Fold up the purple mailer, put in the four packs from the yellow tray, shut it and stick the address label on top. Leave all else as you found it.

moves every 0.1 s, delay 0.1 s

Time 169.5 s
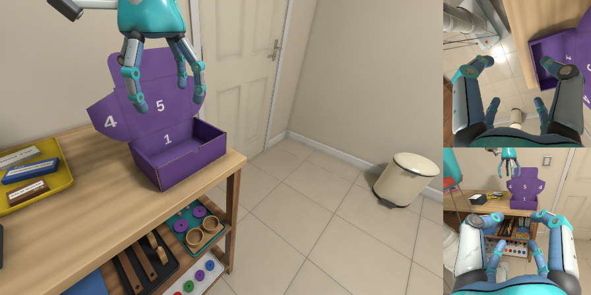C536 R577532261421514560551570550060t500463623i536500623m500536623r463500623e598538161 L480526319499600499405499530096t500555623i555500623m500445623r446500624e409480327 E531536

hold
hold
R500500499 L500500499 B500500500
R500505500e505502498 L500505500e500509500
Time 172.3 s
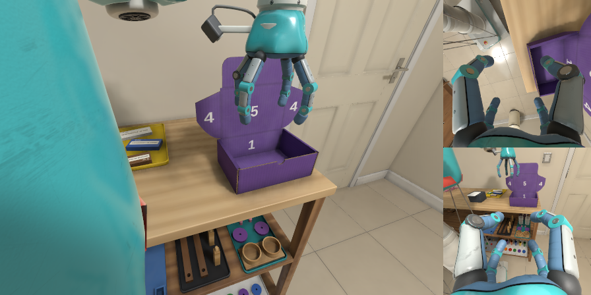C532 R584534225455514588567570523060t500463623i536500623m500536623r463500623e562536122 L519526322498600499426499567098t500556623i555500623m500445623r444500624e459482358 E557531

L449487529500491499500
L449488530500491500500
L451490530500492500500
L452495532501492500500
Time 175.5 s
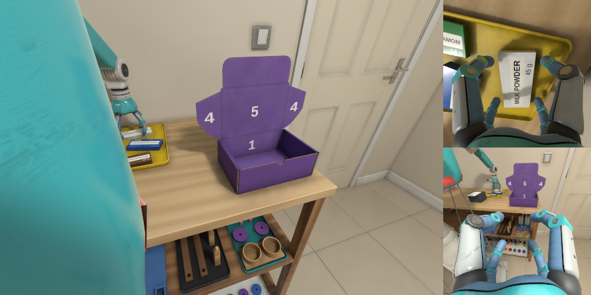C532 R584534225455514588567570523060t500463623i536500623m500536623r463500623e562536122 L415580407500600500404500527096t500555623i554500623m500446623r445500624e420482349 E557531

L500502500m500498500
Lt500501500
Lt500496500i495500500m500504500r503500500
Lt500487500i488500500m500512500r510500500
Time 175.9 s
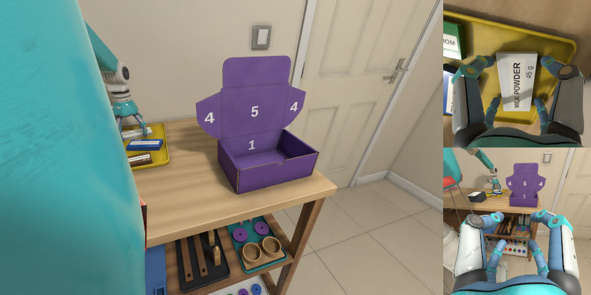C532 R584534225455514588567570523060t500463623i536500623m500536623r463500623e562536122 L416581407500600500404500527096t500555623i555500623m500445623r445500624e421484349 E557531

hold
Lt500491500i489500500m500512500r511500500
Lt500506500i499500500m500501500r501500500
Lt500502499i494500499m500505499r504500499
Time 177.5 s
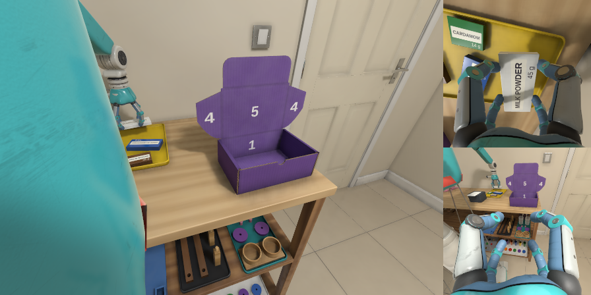C532 R584534225455514588567570523060t500463623i536500623m500536623r463500623e563536122 L419568403500600501404500527077t500548623i542500623m500457623r454500623e418471348 E557531

L537486456501502501500
L540491452501502500500
L540491452500502500500
L540491452500502500500
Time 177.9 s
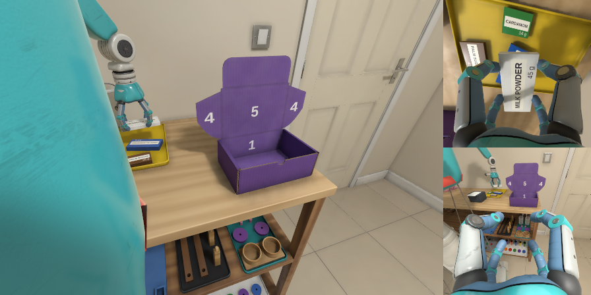C532 R584534225455514588567570523060t500463623i536500623m500536623r463500623e562536122 L435562385499600502405498530077t500548623i542500623m500457623r454500623e416453343 E557531

L540491452500502500500m499512499
L540491453500502500500m499512499
L539491453501502500500m498511499
L539491453501502500500m498511499
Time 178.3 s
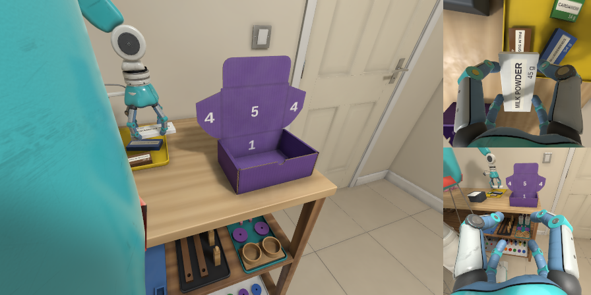C532 R584534225455514588567570523060t500463623i536500623m500536623r463500623e562536122 L453558364498600503406497533077t500548623i542500623m500457623r454500623e416446341 E557531

L540491453500502500500m498511499
L542492456500502500500m498512498
L545492461501502500500m498512498
L551492473501502500500m498512498e520542522
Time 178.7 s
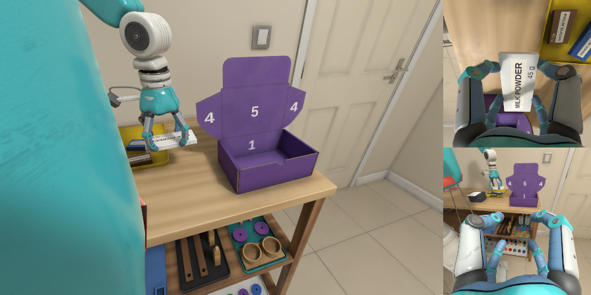C532 R584534225455514588567570523060t500463623i536500623m500536623r463500623e562536122 L471554344498600505407497537077t500548623i542500623m500457623r454500623e417451343 E557531

L557494486501502501500m498511499r513501499e533549525
L559496502m498511499r513501499
L558497514500501500500i490501499m498511499r513501499
L557498520501502500500i490501499m498512498r513501499
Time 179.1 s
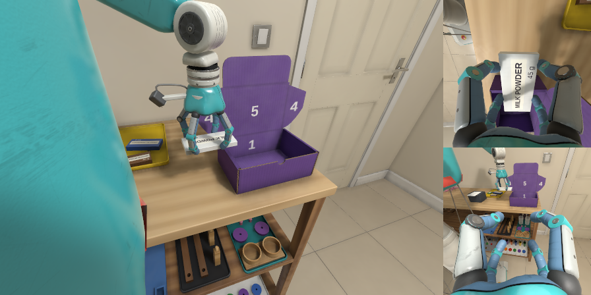C532 R584533225455514588567570523060t500463623i536500623m500536623r463500623e562536122 L496552341497600506408495539077t500548623i542500623m500457623r454500623e430470353 E557531

L557498521501502500500i490501499m498512498r513501499
L555499521501502500500i490501499m497512498r513501499
L551503521501502500500i490501498m497511498
L540516517i491501498m497511498
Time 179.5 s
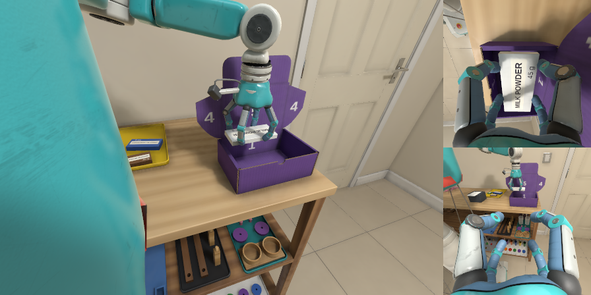C532 R584533225455514588567570523060t500463623i536500623m500536623r463500623e562536122 L521552350497600507409494542077t500548623i542500623m500457623r454500623e450483357 E557531

L527529512501501499500i491501498m497511498r513501498
L513538507i491501499m497511499r513501499
L503540504i491501499m497511499r513501499
L498538502i491501499m497511499r513501499
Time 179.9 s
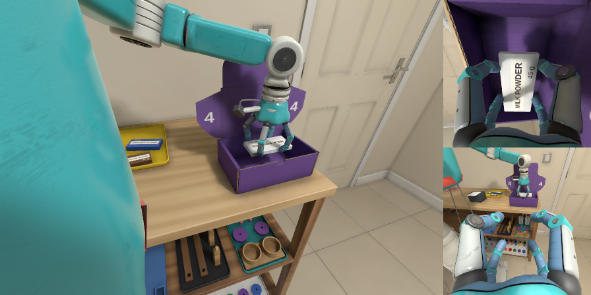C532 R584533225455514588567570523060t500463623i536500623m500536623r463500623e562536122 L532566355497600508410494543077t500548623i542500623m500457623r454500623e463493355 E557531

L498532502i491501499m497511499r513501499
L499525501i491501499m497511498r513501499e505510496
L499517500i491501499m497511498r513501499
L499508500i491501499m497511498r513501499
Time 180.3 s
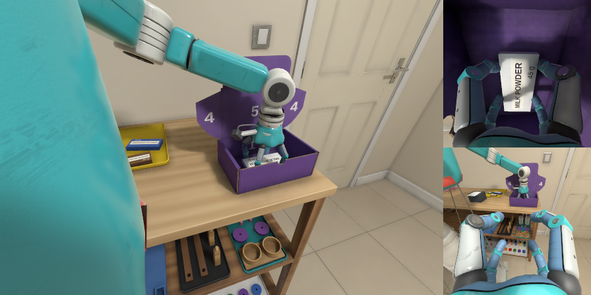C532 R584533225455514588567570523060t500463623i536500623m500536623r463500623e562536122 L531580356497600508410494543077t500548623i542500623m500457623r454500623e465500353 E557531

Li491501499m497511499r514501499
Li491501499m497511499r514501499
Li491501499m497511499r514501499
L499500499500500501500t500495500i494501499m498508499r510501499
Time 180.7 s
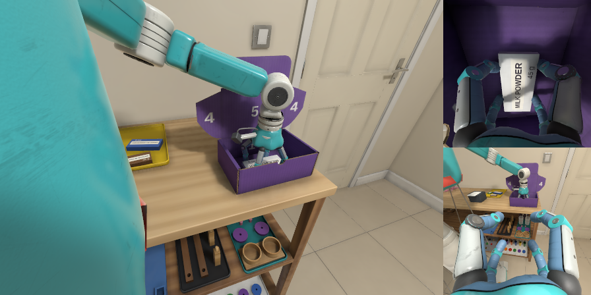C532 R584533225455514588567570523060t500463623i536500623m500536623r463500623e562536122 L531581356498600508410495543077t500548623i542500623m500457623r454500624e465501353 E557531

Lt500498500i498500500m499503500r503500500
Lt500501500i501500500m500499500r499500500
Lt500502500i502500500m500498500r498500500
Lt500503500i503500500m500497500r497500500
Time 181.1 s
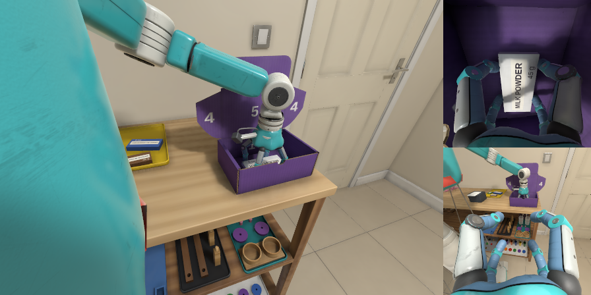C532 R584533225455514588567570523060t500463623i536500623m500536623r463500623e562536122 L531581356497600508410494543080t500549623i543500623m500456623r452500624e466501353 E557531

Lt500504500i504500500m500496500r496500500
Lt500506500i511500500m500490500r494500500
L500498500m500490500
Lt500501500i508500500m500490500r498500500
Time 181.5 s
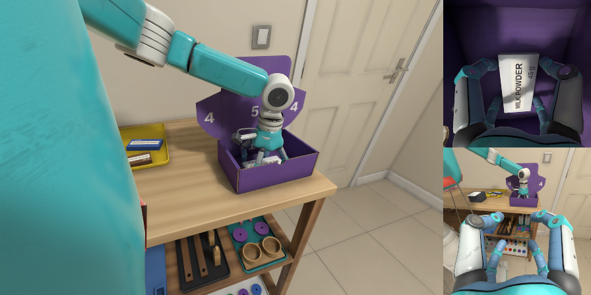C532 R584533225455514588567570523060t500463623i536500623m500536623r463500623e562536122 L531582356497600508410494543090t500554623i549500623m500450623r448500624e466501353 E557531

Lt500498500i503500500m500496500
L499496500i500500501m500501500
L500481499i499500500m500502500
L500464498
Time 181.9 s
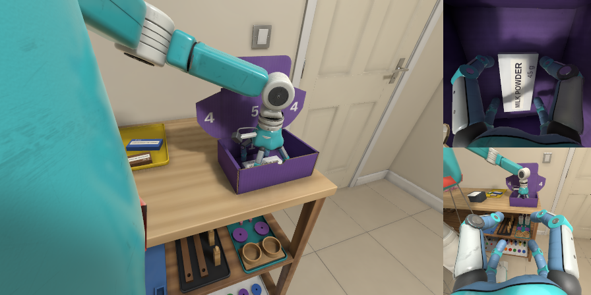C532 R584533225455514588567570523060t500463623i536500623m500536623r463500623e562536122 L531580356497600508410494543095t500553623i554500623m500445623r446500624e465501353 E557531

L500453497
L499449496t500501500
L491448495500501500500
L480450494t500502500i502500500m500499500r499500500
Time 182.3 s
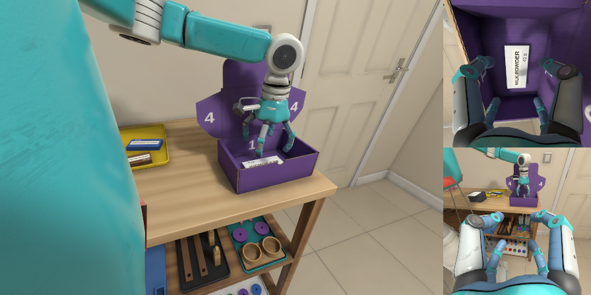C532 R584533225455514588567570523060t500463623i536500623m500536623r463500623e562536122 L531560355497600508410494543094t500553623i553500623m500446623r446500624e463492356 E557531

L466454492499502500500t500501500
L455458489499504500500t500502500i503500500m500498500r498500500
L450461488499504500500i502500500
L449462488498504500500t500502500i502500500m500498500r497500500
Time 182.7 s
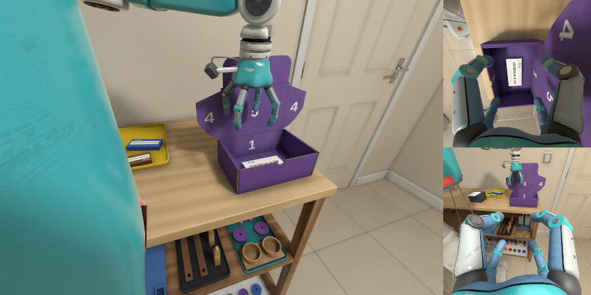C532 R584533225455514588567570523060t500463623i536500623m500536623r463500623e562536122 L515540351498600508412494547097t500555623i555500623m500445623r445500624e448478357 E557531

L448463489498504500500
L447465491498504500500t500502500i502500500m500498500
L444477499498504500500
L442491509499505500500
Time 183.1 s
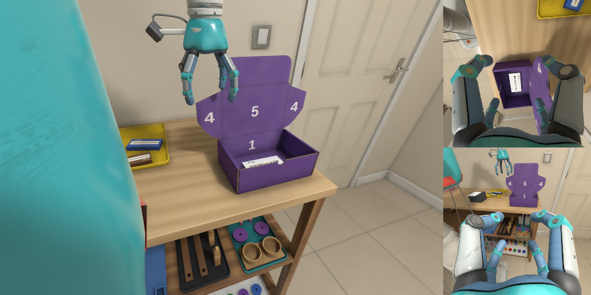C532 R584533225455514588567570523060t500463623i536500623m500536623r463500623e562536122 L492525347499600505415496553100t500557623i557500623m500443623r443500624e425456349 E557531

L447509521499505500500e474461464
L453523531498505501500
L457532536498504500500
L459535535499504500500
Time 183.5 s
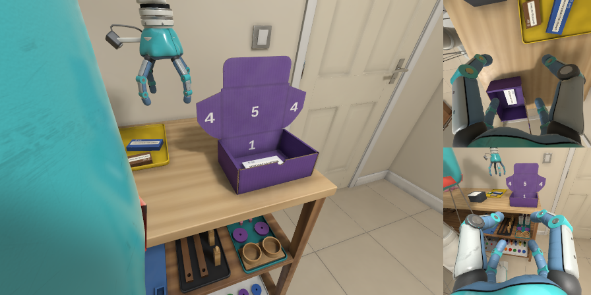C532 R584534225455514588567570523060t500463623i536500623m500536623r463500623e563536122 L469532357499600503419498559101t500558623i557500623m500443623r443500624e413439335 E557531

L459534534500505500500
L459534534499505500500
L461533533499504500500
L463532532500504501500
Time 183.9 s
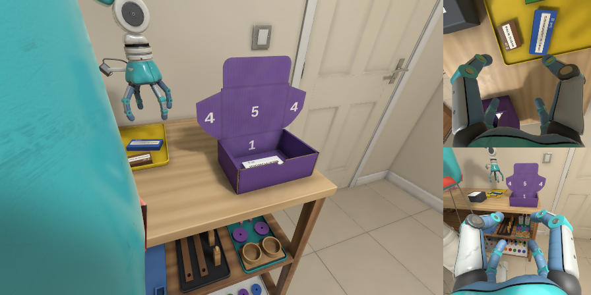C532 R584534225455514588567570523060t500463623i536500623m500536623r463500623e563536122 L451548372500600501423499564102t500558623i557500623m500443623r443500624e413441336 E557531

L468527527500504500500
L473523523499503500500
L479518518500502500500
L484513513500502500500
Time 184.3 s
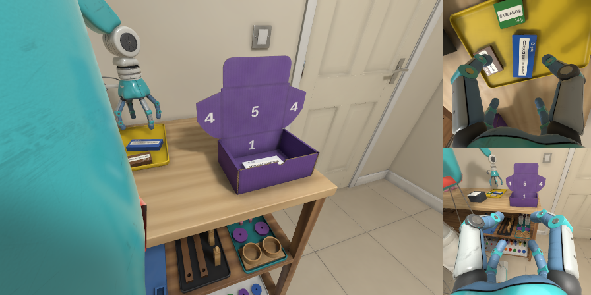C532 R584534225455514588567570523060t500463623i536500623m500536623r463500623e562536122 L438560383500600500426500567102t500558623i557500623m500443623r443500624e415450342 E557531

L491506507
L497501502
hold
hold
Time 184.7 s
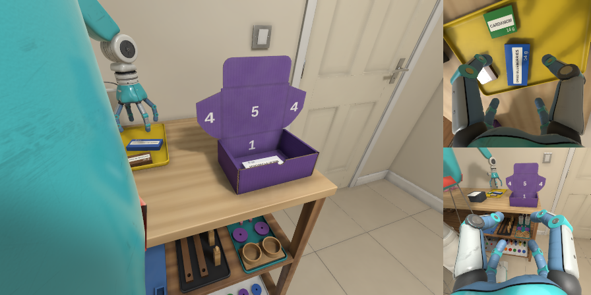C532 R584534225455514588567570523060t500463623i536500623m500536623r463500623e562536122 L435563386500600500427500568102t500558623i557500623m500443623r443500624e416453343 E557531

L500516500
L500532500
L500535500
L500530500500499500500
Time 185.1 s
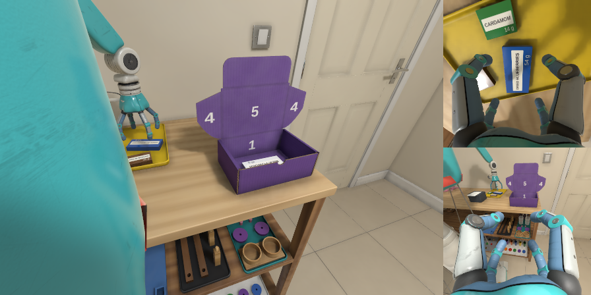C532 R584534225455514588567570523060t500463623i536500623m500536623r463500623e562536122 L435572386500600500427500568102t500558623i557500623m500443623r443500624e417458346 E557531

L500522500
L500515500
L500508500
hold
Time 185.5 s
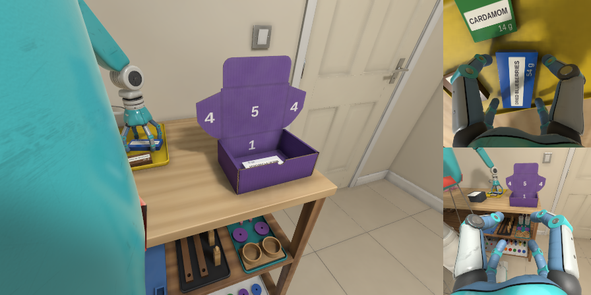C532 R584534225455514588567570523060t500463623i536500623m500536623r463500623e562536122 L435581386500600500427500568102t500558623i557500623m500443623r443500624e419467348 E557531

hold
Lt500494500i496500500m500504500r503500500
Lt500487500i488500500m500512500r510500500
Lm500512500r510500500
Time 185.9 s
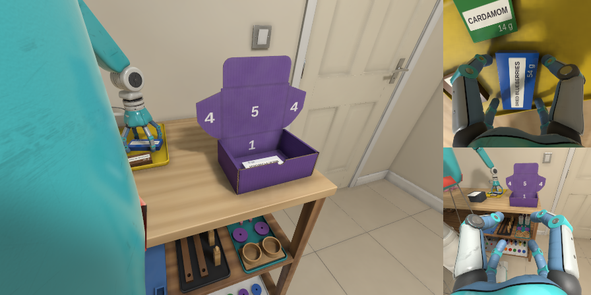C532 R584534225455514588567570523060t500463623i536500623m500536623r463500623e562536122 L435581386500600500426500568098t500555623i556500623m500444623r444500624e419468349 E557531

Li488500500m500512500r510500500
Lt500496500i490500500m500510500r511500500
Lt500508500i499500500m500501500r502500500
Lt500504500i495500500m500505500r505500500
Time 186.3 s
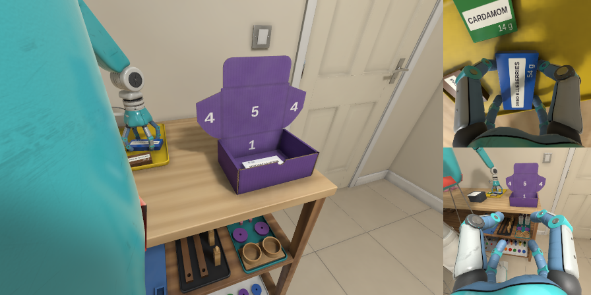C532 R584534225455514588567570523060t500463623i536500623m500536623r463500623e562536122 L435581386500600500426500568078t500546624i546500623m500455623r453500624e419468349 E557531

Lt500498500i490500499m500510499r510500499
Lt500493500i486500498m500514498r514500498
hold
Lr514500498
hold
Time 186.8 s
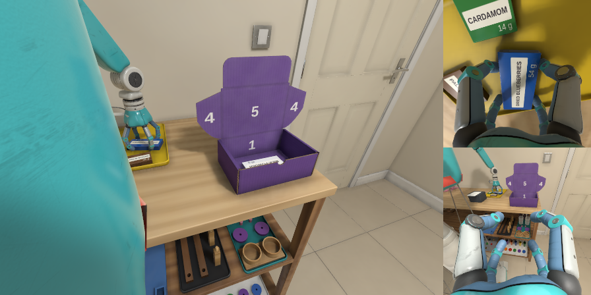C532 R584534225455514588567570523060t500463623i536500623m500536623r463500623e562536122 L435581386500600500426500568079t500549624i542500623m500457623r454500623e419468348 E557531

Li491500499
L500496500
L500482499
L501467498
L509461488501499500500
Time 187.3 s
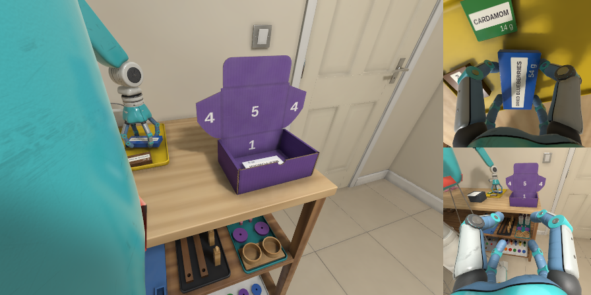C532 R584534225455514588567570523060t500463623i536500623m500536623r463500623e562536122 L435576386500600500426500568078t500549624i542500623m500457623r454500623e419465348 E557531

L519463477501498500500
L528472465501496500500
L535482457501495500500m499512499
L538487454501495500500m499512499
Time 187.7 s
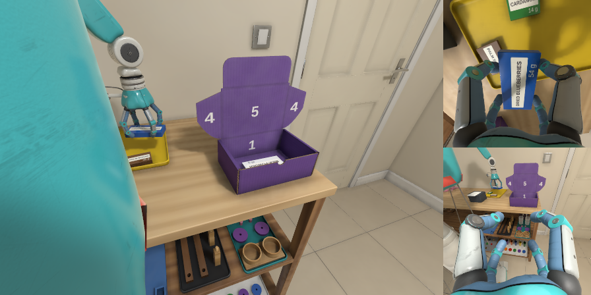C532 R584534225455514588567570523060t500463623i536500623m500536623r463500623e562536122 L445563374500600502424499565078t500549624i542500623m500457623r454500623e415452343 E557531

L539488454501495500500m499512499
L538488454501495500500m499512498
L538488453501495500500m499512498
L540488455501494500500m499512498
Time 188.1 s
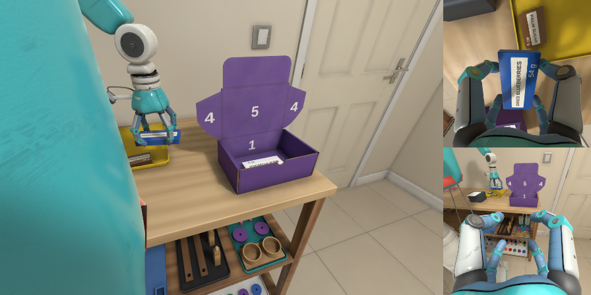C532 R584534225455514588567570523060t500463623i536500623m500536623r463500623e562536122 L462558354499600504419497559078t500549624i542500623m500457623r454500623e416449342 E557531

L543489459501494500500m499512498
L550490471501495500500m499512498
L556492485501495500500m499512498e534538524
L558495501501495500500m498512499e542536522
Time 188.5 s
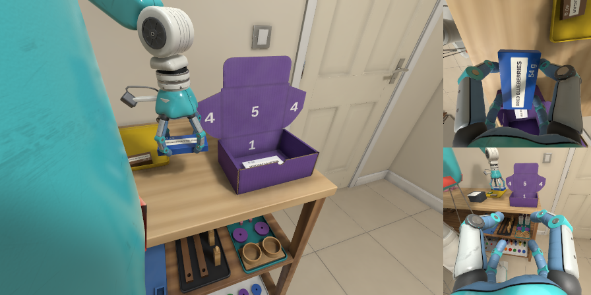C532 R584533225455514588567570523060t500463623i536500623m500536623r463500623e563536122 L483553339499600506415496553078t500549624i542500623m500457623r454500623e422459348 E557531

L558496513501496500500m498512499e543530518
L557497519500496500500m498512498
L556499522500497500500m498512498
L556499522501497500500m498512498
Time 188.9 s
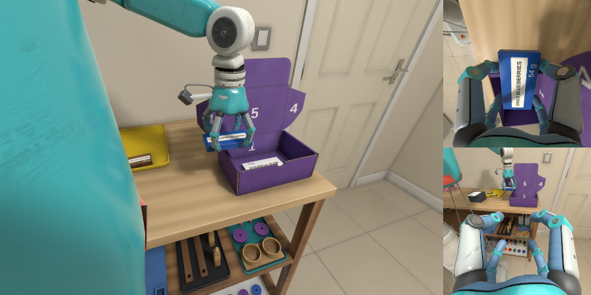C532 R584535225455514588568570523060t500463623i536500623m500536623r463500623e562536122 L509554345497600506412495547078t500549624i542500623m500457623r454500623e441474356 E557531

L554500520501497500500m498512498
L544511517501498500500m498512498
R499498499 L532523515501498499500m498512498
L518533510501499499500m498512498
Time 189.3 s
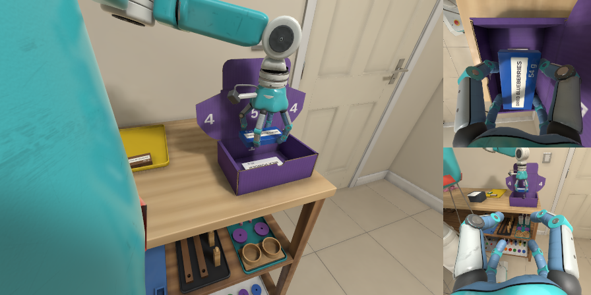C532 R584535225455514588567570523060t500463623i536500623m500536623r463500623e562536122 L530557354497600507410494544078t500549624i542500623m500457623r454500623e460484357 E557531

L506539505m498512498
L500538502m498512498e507518496
L498532501m497512498
L499523501m497512498
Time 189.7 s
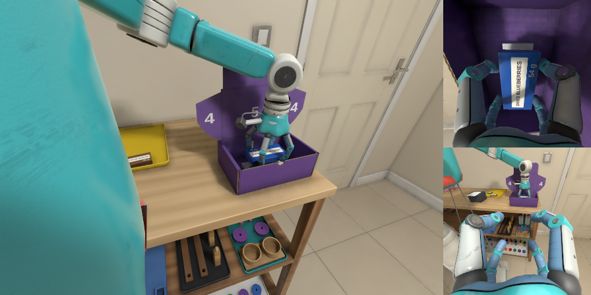C532 R584534224455514588567570523060t500463623i536500623m500536623r463500623e562536122 L533573356497600508410494543078t500549624i542500623m500457623r454500623e467492355 E557531

L499516501m497512498
L499508500m497512498
L499502499m497511498
Li492500499m497511498
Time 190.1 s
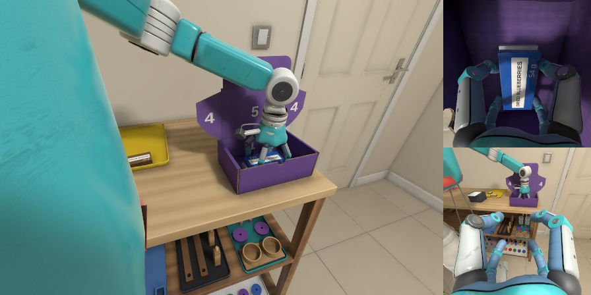C532 R584533225455514588567570523060t500463623i536500623m500536623r463500623e562536122 L534579356498600508410494543078t500549624i541500623m500458623r454500623e469496354 E557531

Lm497511498
L500499500500500500500m497511499 B500500500
Li493500499m497511499
Lm497511499
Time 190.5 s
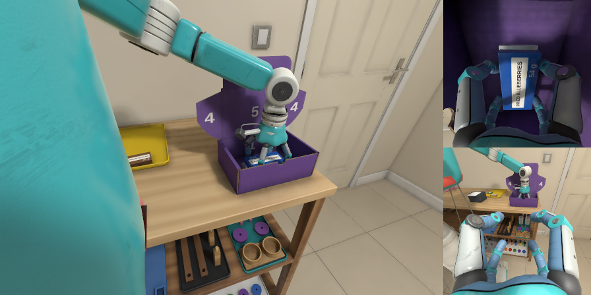C532 R584533225455514588567570523060t500463623i536500623m500536623r463500623e562536122 L534579356498600508410494543078t500549624i541500623m500458622r454500623e468496354 E557531

Lm497511499
Lm497511499
Lm497511499
Lm497511499
Lm497511499
L500499500m497510499r513500498
Lt500497500i497500500m498505500r506500500
Lt500501500i501500500m500499500r499500500
Lt500502500i502500500m500498500r498500500
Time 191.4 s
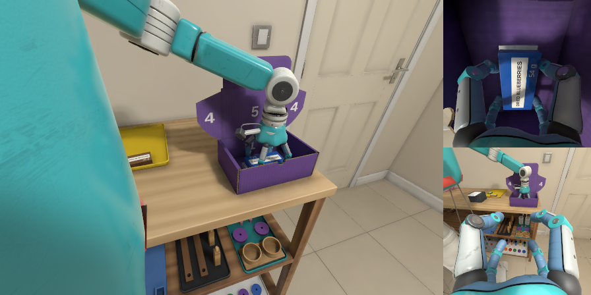C532 R584533225455514588567570523060t500463623i536500623m500536623r463500623e562536122 L534579356498600508410494543079t500549624i541500623m500457623r453500623e468496354 E557531

Lt500503500i503500500m500497500r497500500
Lt500504500i504500500m500497500r497500500
Lt500505500i510500500m500491500r496500500
Lr496500499
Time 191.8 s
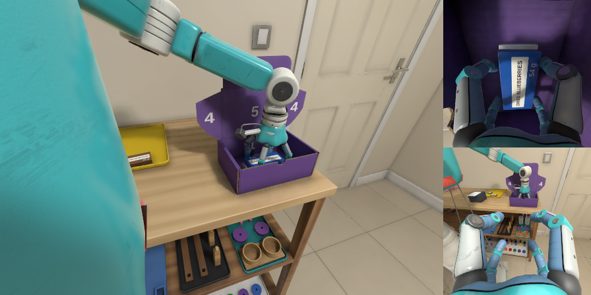C532 R584533225455514588567570523060t500463623i536500623m500536623r463500623e562536122 L534579356498600508410494543086t500553624i545500623m500454623r450500623e468496354 E557531

Lt500500499m500494500
Lt500497499i503500500r499500500
hold
L499488499
L499473497
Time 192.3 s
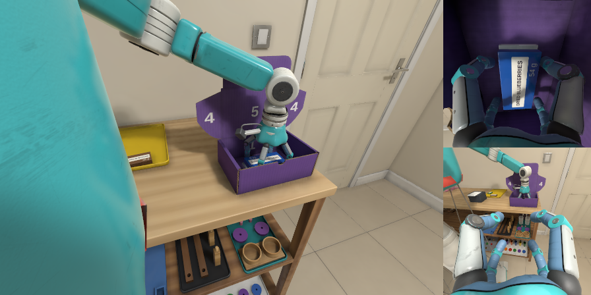C532 R584533225455514588567570523060t500463623i536500623m500536623r463500623e562536122 L534579356498600508410494543093t500553623i553500623m500447623r447500623e469496354 E557531

L499459496
L498451496500499500500t500499500i499500500m500502500r501500500
L487455491500497500500t500497500i495500500m500505500r504500500
L471464483500494500500t500493500i490500500m500511500r510500500
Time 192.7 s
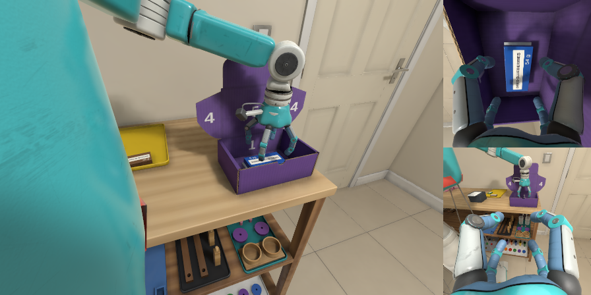C532 R584533225455514588567570523060t500463623i536500623m500536623r463500623e562536122 L533563355498600508410494543092t500552623i553500623m500447623r447500623e465488356 E557531

L456478476499491500500t500499500i498500500m500503500r502500500
L447491472499488499500t500495500i493500500m500507500r507500500
L443498472499487499500t500500501i500500501m500499500r501500500
L442499472498488499500i495500500m500505500r505500500e456477494
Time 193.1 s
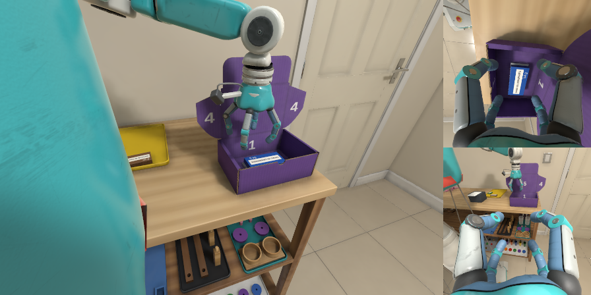C532 R584533225455514588567570523060t500463623i536500623m500536623r463500623e562536122 L516553346497600507405495531081t500549623i547500623m500454623r453500623e450479358 E557531

L441500478498487499500t500495500i490500499m500510500r511500499e456473489
L439502487499485500500t500498500i497500500m500504501r503500500e456469485
L439505501499485500500t500493499i493500499m500507499r507500499
L441507515498484499500t500500499i505500500m500494500r495500500
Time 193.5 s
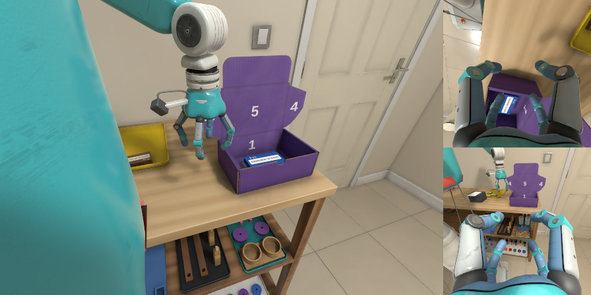C532 R584533225455514588567570523060t500463623i536500623m500536623r463500623e562536122 L490553336497600505401497510070t500545623i540500623m500461623r461500623e429467353 E557531

L444508526498484499500t500501500r495500500
L446509532498484499500
L449509534499485499500
L451509533499485499500
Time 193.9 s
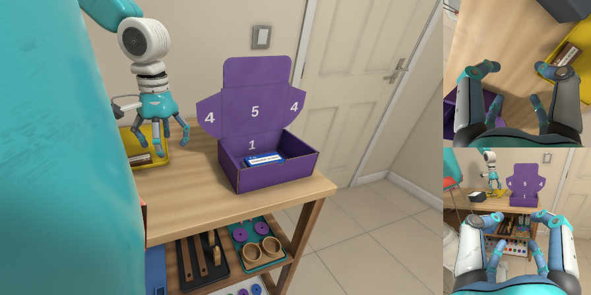C532 R584533225455514588567570523060t500463623i536500623m500536623r463500623e562536122 L465557346498600502401498485075t500545623i543500623m500456623r457500623e416450343 E557531

L456508529499487499500
L462506525500489499500
L470505520500491499500
L477503515499493499500
